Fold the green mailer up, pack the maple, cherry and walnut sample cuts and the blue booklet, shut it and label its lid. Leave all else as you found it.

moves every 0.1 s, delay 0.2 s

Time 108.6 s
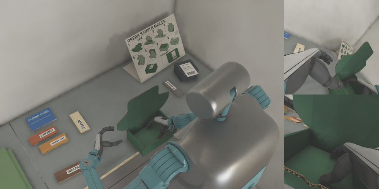C548 R518834475463591481444494583073t516503624i521590626m505591625e620784485 L470805452584521550551500414072t515497625i521410625m504410626e473778347

R501513500 L519501487
Rt496502500m498499500 L519500483
L523500487500499500500
L526500493500496500500
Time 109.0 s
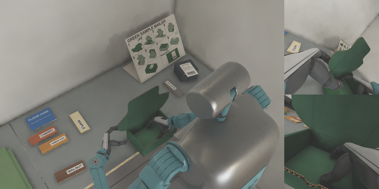C548 R518834475463591480444495582072t516503625i521590626m505591625e620783485 L479805452584521550552500414072t515497625i521409625m504410626e475778343

L529501498500493499500
Rm498499501 L529501504500490499500
L528500509500489500500i501503501
Rm498498501 L526500514500487500500
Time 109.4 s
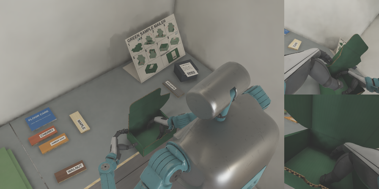C548 R518834475463591480444495583072t516503624i521590626m504591625e620784485 L489805448580521555557500418073t515497625i521408625m504409626e481778335

Rt496502500 L524500518500485500500i501504501
L521500521500484500500
L517500523501484500500i500503500e500510518
L513500525500485500500e508516522
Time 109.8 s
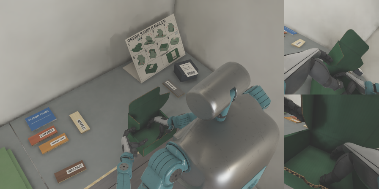C548 R518834475463591481444494583072t515502624i521590626m504590625e620784485 L499805453568521570572500430072t515497625i521410626m504410626e484780333

Rt496503500 L510501526500486500500i500501500e512518524
L504501524500489500500i500499500e510515523
Rt496504500m498500500 L500501521500491500500e510512520
L496501518499494500500i500498500e506508517
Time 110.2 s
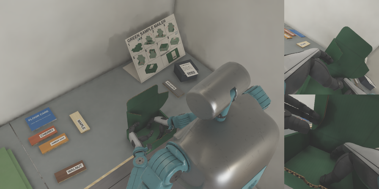C548 R518834476462591481444494583073t515502624i521590626m504590625e620784485 L505805465549520585587500450071t515497625i521413626m504410626e488787344

Rt496504501 L495500515499496500500i500497500
Rt496504501 L496501510
Rm499499501 L498500503500501500500m500498500
L501501490500505500500
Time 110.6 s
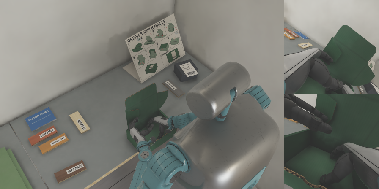C548 R518834475463591480444495583072t515502624i521590626m504590625e619784485 L504805471542521588590500457071t515497625i521411626m504411626e490789349

Rt496505500 L502501479500509500500
Rm499500501 L498501475500513499500
Rt495505500 L495500476500516499500
L491500480500518500500m500501500
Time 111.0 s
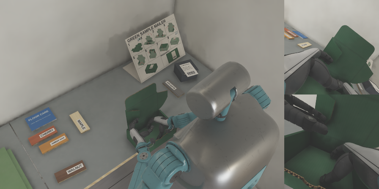C548 R518834476463591480444495583072t515503625i521590626m504590625e619783485 L504805465549521585587500450072t515497625i521410626m504409626e485785343

L488501482500520500500i500500499
L484501482500520500500
L483502481500520500500
L481501480500520500500i500499500e494495498
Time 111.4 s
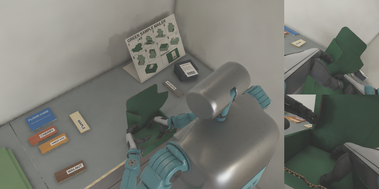C548 R518834475463591480444495583072t515503625i521590626m504590625e620783485 L502804457567521571573500431072t515497625i521410626m504410626e482780337

L480500481500518499500
Rt495505499 L486499489500511500500
L495500497
L499501501500501500500
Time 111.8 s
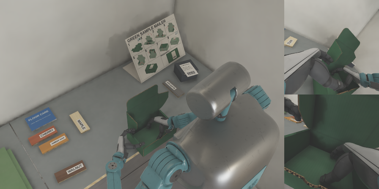C548 R518834475463591480444495583072t515503625i521590626m504590625e619783485 L495805448584521550551500414072t515497625i521410625m504410626e481779335

Rt495506500 L500501501
hold
hold
Rm499499502
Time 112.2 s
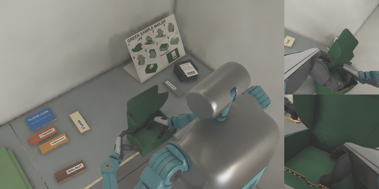C548 R518834475462591481444494583072t515503624i521590626m504591625e620784485 L494805447586521547548501412072t515497625i521410625m504410626e480778336

hold
Rt494507501 L499501502
hold
hold
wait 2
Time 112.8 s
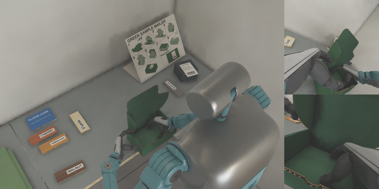C548 R518834475462591481444494583072t515503625i521590626m504590626e620784485 L494805447586521547548500412072t515497625i521410625m504410626e480778336

R504493501m499500500 L509499488500507503500
R506472502e504492510 L519498477500513506500
R504454503t499501500e502488515 L521496483498513510500
R506452503499500501500t504496500m501500500e503486516 L519496495496509514500
R509459506497500503500t505495499m501500499e511486515 L516496505495506517500
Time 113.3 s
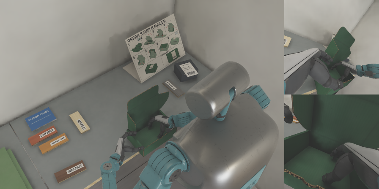C548 R519827476463591481445495583066t510509625i521590626m503590626e621781489 L499804441589526537538503407072t515497625i521410625m504410626e477775333

R513468509495499505500e521484513 L514497509494505517500
R518480512493498508500t502498500e534482511 L514497510494503517500
R522489515491498511500 L514497510494500516500
R524495515489498512500 L514498511495497514500
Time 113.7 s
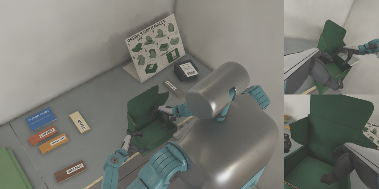C548 R524810479459588477444496583071t515504624i521590626m504590625e629774494 L505804442583549526528503404072t515497625i521410625m504410626e466766337

R523496515489498512500 L512499512495494513500e512520508
R523497516489498513500 L511500513494491513500e525533508
R525498518488497514500 L510500514494488514500
R525499518488497514500 L510500515494487514500
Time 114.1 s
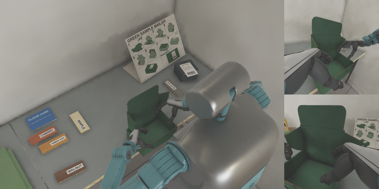C548 R532808484447577465443498582071t515504625i521590626m504590625e643767495 L510804446572565525531502405072t515497625i521410625m504410626e466768341

R524500518488497514500 L510501515494486514500
R523501518488497515500 L508502518494487513500
R523502518489497516500 L505503523494488513500
R522503518490497515500 L498506529494489512500
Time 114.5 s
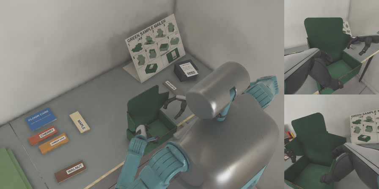C548 R542806491435558451440500580071t515504625i521590626m504590625e657758493 L514804452553580530547502412072t515497625i521410625m504410626e479783348

R521503518490497515500 L491511535494490510500
R516502521490497514500 L489522531495493507500
R508502524491496511500 L491534520497496504500e507503512
R496499527493496506500 L494542508500498502500e505502496
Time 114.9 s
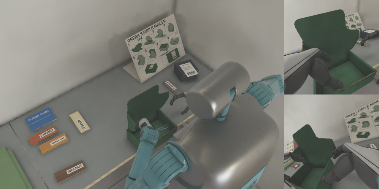C548 R551806498427535441437498577071t515504625i521590626m504590625e660755492 L513807464534589530561504421072t515497625i521410625m504410626e489792365

R484498528496497501500 L496544501
R479498518498498499500 L498541498501500501500
R480499502 L499534498
R482500488 L500527499
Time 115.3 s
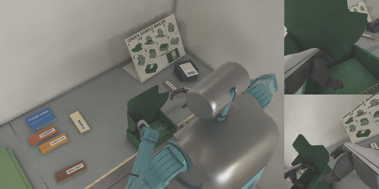C548 R551806509427521435433499574071t515504625i521590626m504590625e653757496 L510823470529591529564504423072t515497625i521410625m504410626e492793367

R483500481500500500500 L500522499
R488500485 L500516500
R494500493 Lm500499500
hold
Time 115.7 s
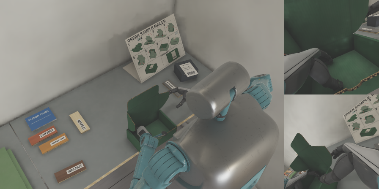C548 R543805506428521434432500574071t515504625i521590626m504590625e649760497 L509834470528591530564506423073t515498624i521410625m504411625e495794364

Ri500500499 Lt499498500m499498500
hold
hold
Ri499500500 Lt498498500
R499501502
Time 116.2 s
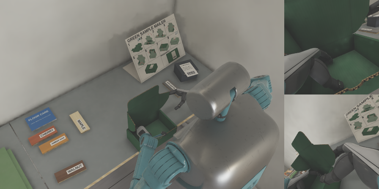C548 R541805504428521434432500574072t515503625i521590625m504590625e649761497 L509834469529591530563505423073t516498624i521410625m505410625e495794364

Lm498498501
hold
Lt498497501
Lm498497501
R501500500
R508500492
R513501484500499500500
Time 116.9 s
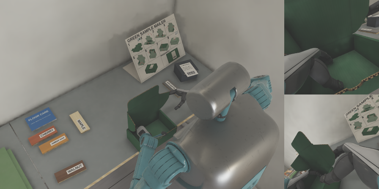C548 R541805504428521434432500574072t515503625i521590625m504590625e649761497 L509834470529591530563506423073t515498624i521410625m504410625e495794365

R511501477500500500500i501500500 Lt498496500
R506500475500502500500
R499500472499505500500i501498501 Lm499497501
R493500472499507501500m500498501
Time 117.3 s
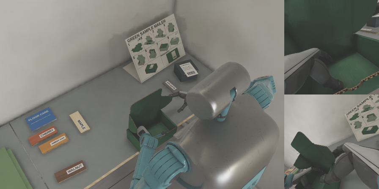C548 R545805498428521434432500574073t515503625i521592625m504592625e653760494 L510834470529591530563506423072t515497625i521410625m504410625e495794364

R487500473500509501500i500496501
R482500475500511500500m500498501
R479500478500514500500i501495500m500499500 Lm499496500
R477500482500516500500m500500499
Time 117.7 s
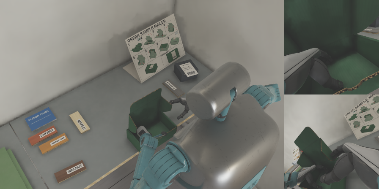C548 R543805488422521441440500580073t515503625i521593625m504591626e658767485 L510834470529591530563506423072t515497624i521410625m504410625e495794364

R475500487500517500500
R473500491500517500500 Lm499496501
R473501496500516500500
R473501500500514500500i499500500
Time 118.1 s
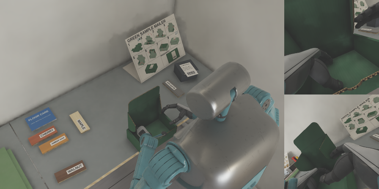C548 R534805480411521460459500591070t515503625i522588625m504590625e654784459 L510834469529591530563505423072t515497624i521410625m504409625e495794364

R476501503500511500500i499501500
R480501506499509500500i499502500
R484501508499506500500 L500512499
R487501508500504500500i500502500
